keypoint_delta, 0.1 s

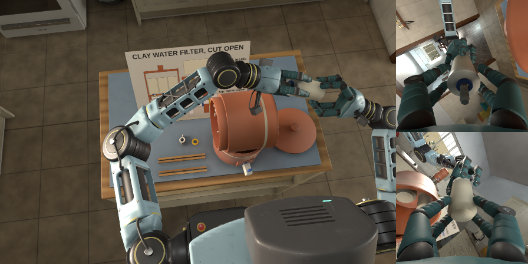R 321 732 364, -93 -26 25, 36 -78 51, 36, tips 19 -26 130, 19 26 131, -19 25 130, -19 -24 131. L 256 700 362, 91 42 2, -39 82 42, 51, tips 19 34 131, 19 -33 131, -19 -33 131, -19 34 131. Base. Camera 1941, 0 95 32, 100 0 0

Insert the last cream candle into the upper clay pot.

R500500500505487507494511492t500517495i500473490m500475491r500525490 L497498500497504501501497497t500500500i500498500m500499500r500500500 B500500500
